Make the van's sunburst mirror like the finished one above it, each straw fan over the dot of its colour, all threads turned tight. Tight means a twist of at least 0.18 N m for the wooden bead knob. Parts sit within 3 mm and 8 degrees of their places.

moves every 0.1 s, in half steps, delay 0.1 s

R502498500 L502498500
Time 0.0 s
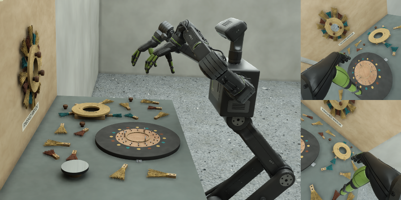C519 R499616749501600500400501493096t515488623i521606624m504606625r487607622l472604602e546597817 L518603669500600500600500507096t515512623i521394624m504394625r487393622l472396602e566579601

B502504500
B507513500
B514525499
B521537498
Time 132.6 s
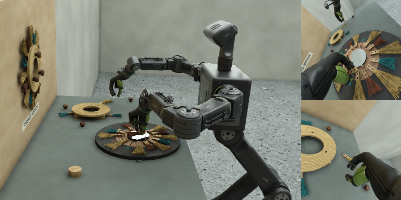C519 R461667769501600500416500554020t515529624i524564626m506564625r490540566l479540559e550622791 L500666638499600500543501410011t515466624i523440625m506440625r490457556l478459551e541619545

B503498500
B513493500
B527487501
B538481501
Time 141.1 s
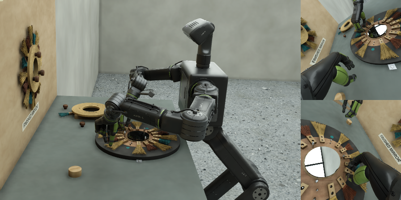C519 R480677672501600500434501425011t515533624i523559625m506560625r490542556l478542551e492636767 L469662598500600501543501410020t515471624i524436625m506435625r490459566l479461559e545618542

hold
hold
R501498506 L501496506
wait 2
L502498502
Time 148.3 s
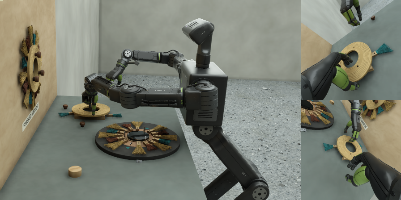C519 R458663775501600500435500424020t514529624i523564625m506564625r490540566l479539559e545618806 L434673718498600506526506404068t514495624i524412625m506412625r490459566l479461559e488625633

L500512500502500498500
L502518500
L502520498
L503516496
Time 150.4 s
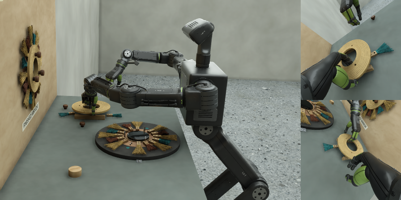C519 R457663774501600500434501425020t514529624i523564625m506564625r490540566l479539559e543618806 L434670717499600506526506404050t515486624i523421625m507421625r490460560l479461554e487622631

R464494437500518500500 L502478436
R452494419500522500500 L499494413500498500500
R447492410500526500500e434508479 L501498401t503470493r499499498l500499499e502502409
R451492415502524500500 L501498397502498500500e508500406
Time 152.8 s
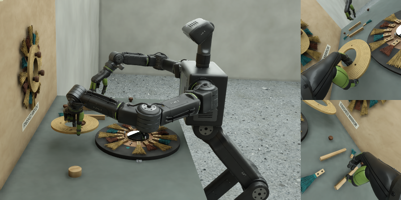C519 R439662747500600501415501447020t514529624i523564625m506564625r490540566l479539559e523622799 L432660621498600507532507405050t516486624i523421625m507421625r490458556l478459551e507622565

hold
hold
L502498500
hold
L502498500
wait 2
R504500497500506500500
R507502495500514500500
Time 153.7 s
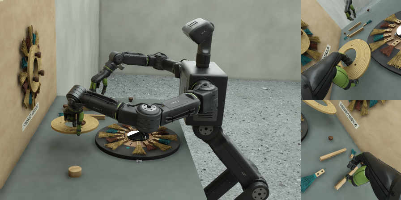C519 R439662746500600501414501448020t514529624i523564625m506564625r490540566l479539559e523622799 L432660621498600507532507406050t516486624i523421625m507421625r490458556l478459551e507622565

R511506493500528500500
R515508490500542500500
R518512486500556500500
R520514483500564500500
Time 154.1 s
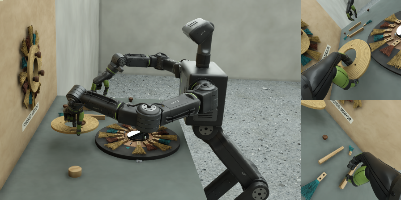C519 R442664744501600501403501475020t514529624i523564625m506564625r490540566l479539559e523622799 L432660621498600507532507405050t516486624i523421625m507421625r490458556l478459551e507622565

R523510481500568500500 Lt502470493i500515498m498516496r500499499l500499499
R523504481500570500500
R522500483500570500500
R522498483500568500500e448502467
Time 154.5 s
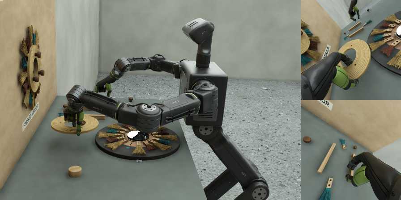C519 R446666741501600500403501526020t514529624i523564625m506564625r490540566l479539559e517624795 L432660621498600507532507406050t516486624i523421625m506421625r490457556l478458551e507622565

R522498483500568500500
R522496483500570498500
R523498481498570498500e442502450
R523500481500568498500e444484448
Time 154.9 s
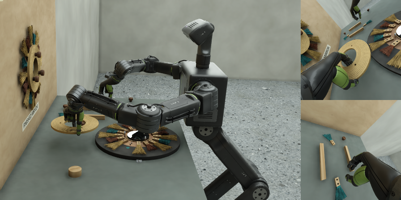C519 R451666737501600500428501570020t514529624i523564625m506564625r490540566l479539559e505625786 L432660621498600507532507405050t516486624i523421625m506421625r490457556l478458551e507623565

R523498481500568498500e448448451
R522500483500568498500e456426452 Le498500502
R520512486500560500500e465444457
R515528490500550500500e473472462
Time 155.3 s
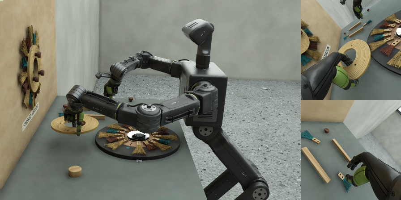C519 R455667733501600500469500595020t514529624i523564625m506564625r490540566l479539559e496613777 L432661621498600507532507406050t516486624i523421625m506421625r490457556l478458551e507622565

R511548493500536500500e480488471
R506556497500520500500e485498478
R504546499500508500500e490496485
R504532499e493496489
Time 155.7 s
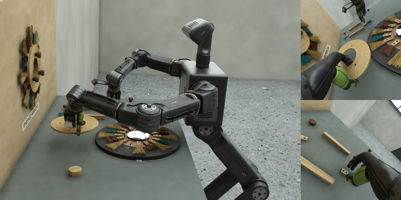C519 R456678732501600500487500599020t514529624i523564625m506564625r490540566l479539559e492611772 L432660621498600507532507406050t516486624i523421625m506421625r490457556l478458551e507622565

R504516499498500500500e497494494
R502504500e497494494
hold
R502500500500500500500
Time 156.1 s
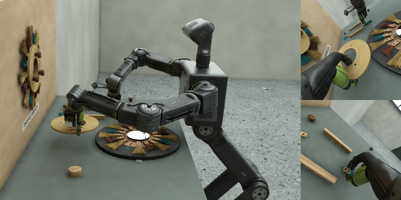C519 R457680732501600500487501599020t514529624i523564625m506564625r490540566l479539559e492610771 L432660621498600507532507406050t516486624i523421625m506421625r490457556l478458551e507622565

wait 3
Lt501470493
R502498502
R501498504
hold
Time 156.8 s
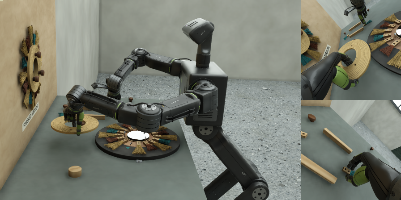C519 R457681732501600500487501599020t514529624i523564625m506564625r490540566l479539559e492610771 L432661621498600507532507406050t515486624i523421625m506421625r490457556l478458551e507622565

hold
hold
R501500506500498500500
R501504510502496502500
R501510508
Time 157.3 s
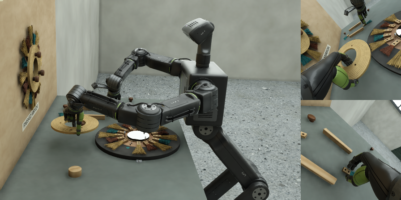C519 R456681733501600500486500599020t514529624i523564625m506564625r490540566l479539559e493611772 L432661621498600507532507406050t515486624i523421625m506421625r490457556l478458551e507622565

R502514502
R502514500
R502512500
hold
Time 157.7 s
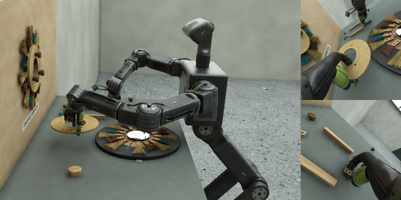C519 R456684734500600500485500599020t514529624i523564625m506564625r490540566l479539559e492612772 L432661621498600507532507406050t515486624i523421625m506421625r490457556l478458551e507622565

hold
hold
Rt501504500i501496500m500495500
hold
Rt500504500i500496500m500495500
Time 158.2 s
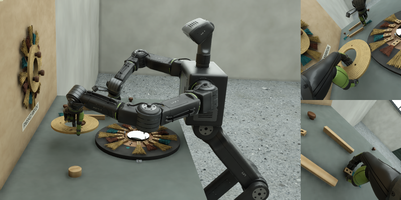C519 R456685734500600500485500599017t515531624i524563625m506562625r490540566l479539559e492612772 L432661621498600507532507406050t515486624i523421625m506421625r490457556l478458551e507622565

Rt500501500i500496500m500495500
Ri500499500m500499500
Rt501507498i499498499m500497498r500500499
Rt501514496i499496498m500495497r500500497l500500497
Rt502518494i498493497m500493496
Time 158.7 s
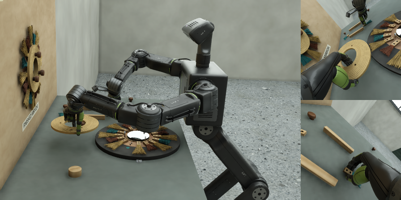C519 R456685734500600500485500599013t515532624i524560625m506559625r490540566l479539559e492612772 L432661621498600507532507406050t515486624i523421625m506421625r490457556l478458551e507622565

R502492500r500500497l501500497
R502478500m499492497r500500497l501501498
R502456498500496500500i499492498l501501498e502470498
R505436493500490500500t501515495r500500497l500500498e506446499
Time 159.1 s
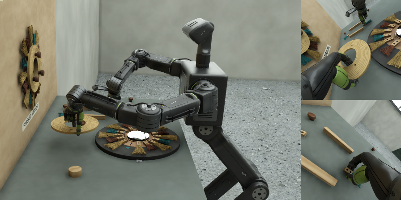C519 R456682734500600500485500599011t515534624i523560625m506559625r490540562l479540555e493609772 L432661621498600507532507406050t515486624i523421625m506421625r490457556l478458551e507622565

R508428483500478500500r500500497l500500498e509434495
R514434472500464500500e511434493
R517450460500450500500r500501497l500501498e509452493
R521472450502438500500e506474499
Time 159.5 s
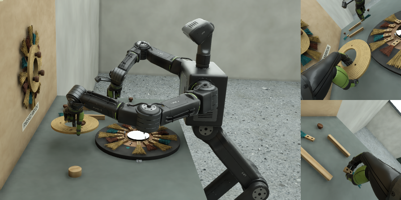C519 R458668729500600500465500594011t515534624i523560625m506559625r490540559l479540553e495596772 L432660621498600507532507405050t515486624i523421625m506421625r490457556l478458551e507622565

R521490444502432500500e502488498
R521496444500430500500r499501499l500501499e504492501
R521498444500428500500e505500507
R521498444500428500500e505510511
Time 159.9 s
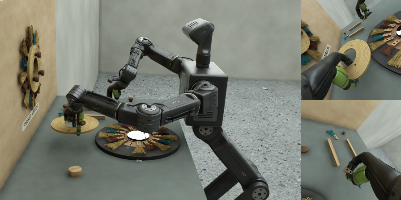C519 R462666717500600501423499564011t515534624i523560625m506559625r490541557l478541552e496594772 L432661621498600507532507406050t515486624i523421625m506421625r490457556l478458551e507622565

R521498444500430500500r500502499e504510513
R521498444498430500500e508506515
R521500444498428500500e509506511
R521498444500428500500e507504511
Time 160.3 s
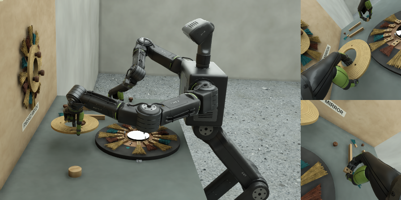C519 R466666705500600500401500516011t515534624i523560625m506559625r490543556l478542551e497596774 L432661621498600507532507406050t515486624i523421625m506421625r490457556l478458551e507622565

R521498444500428500500e505506507
R521498444500430500500e503504504
R521498444498430500500e502504500
R521498444498428500500e500500498
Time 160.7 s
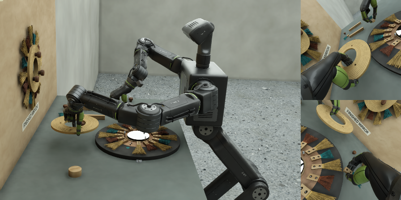C519 R470666692499600501407500464011t515534624i523560625m506559625r490543556l478542551e498596775 L432661621498600507532507406050t515486624i523421625m506421625r490457556l478458551e507622565

R521498444498428500500e495498491
R521498444500430500500t500515495m500492496e488494480
R521498444500430500500e484494472
R521500444500428498500e480492465
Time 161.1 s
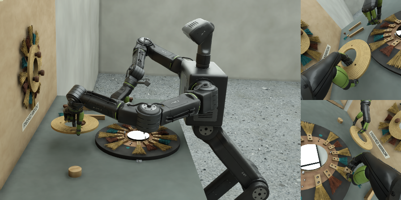C519 R475666680499600500438500421011t515534624i523560625m506559625r490543556l478542551e496595771 L432660621498600507532507406050t515486624i523421625m506421625r490457556l478458551e507622565

R521498444498428498500e475498456
R519498444498428500500
R519498444500428502500
R521500444500428500500
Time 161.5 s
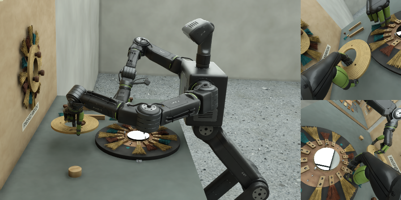C519 R479666667500600500487500401011t515534624i523560625m506559625r490543556l478542551e489597762 L432660621498600507532507406050t515486624i523421625m506421625r490457556l478458551e507622565

R523498445500428500500
R525498445498428500500
R523498445498428500500e470542419
R523498445500428500500
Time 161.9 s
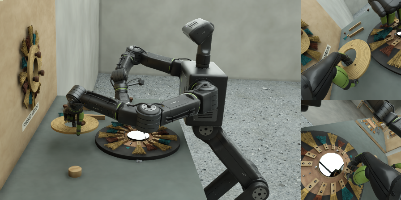C519 R483666655501600500539499408011t515534624i523560625m506559625r490543556l478542551e482608747 L432661621498600507532507406050t515486624i523421625m506421625r490457556l478458551e507622565

R523496445500428502500
R523498445500428502500
R521500450500434500500e498522393
R518502458500442500500e505510400
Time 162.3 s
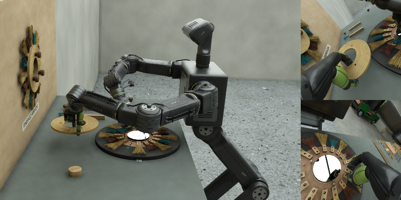C519 R487666643501600500581499441011t514534624i523560625m506559625r490543556l478542551e479614724 L432661621498600507532507406050t515486624i523421625m506421625r490457556l478458551e507622565

R512514469500456502500
R509540481500472502500
R505550493500486500500
R502540498500494500500
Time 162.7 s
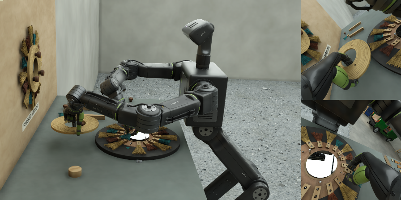C519 R489673636501600500594499467011t514534624i523560625m506559625r490543556l478542551e480619712 L432660621498600507532507406050t515486624i523421625m506421625r490457556l478458551e507622565

R502522500e503526494
R502510502e502522500
R502504502e502512502
Re502508500
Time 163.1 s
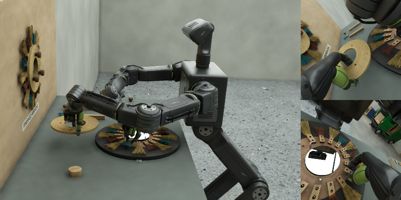C519 R489676636501600500595499468011t514534624i523560625m506559625r490543556l478542551e481623712 L432660621498600507532507406050t515486624i523421625m506421625r490457556l478458551e507622565

R502498502
Lt503470493
hold
hold
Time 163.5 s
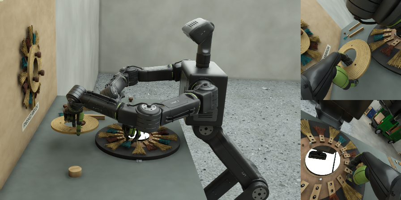C519 R489677636501600500595499468011t514534624i523560625m506559625r490543556l478542551e481623712 L432661621498600507532507406050t515486624i523421625m506421625r490457556l478458551e507622565

hold
hold
R503500504498498502500
R503504504
R501504504500500500500
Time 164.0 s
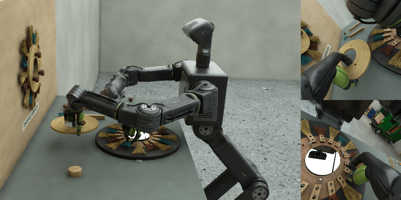C519 R490677636500600499595500468011t514534624i523560625m506559625r490543556l478542551e481623713 L432661621498600507532507406050t516486624i523421625m506421625r490457556l478458551e507622565

R502506502
R502508500
R502510500
R502508502
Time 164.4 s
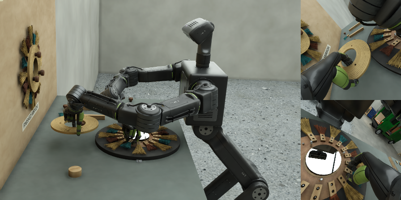C519 R490679636501600500595499468011t515534624i523560625m506559625r490543556l478542551e481625712 L432661621498600507532507406050t516486624i523421625m506421625r490457556l478458551e507622565

R502504502
hold
hold
Rt501513496i500494498m499493497
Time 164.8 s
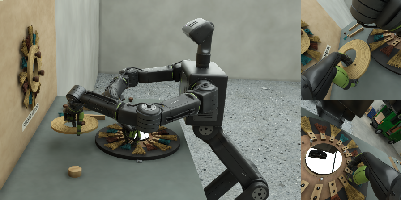C519 R490680636500600500595500468011t515534624i523560625m506559625r490543556l478542551e481625712 L432661621498600507532507406050t516486624i523421625m506421625r490457556l478458551e507622565

R502498502t501505499i500498499m500497499
Rt500499500i500501500m500501500
Rt500497500i499503500m500503500
Ri499503500m500503500
hold
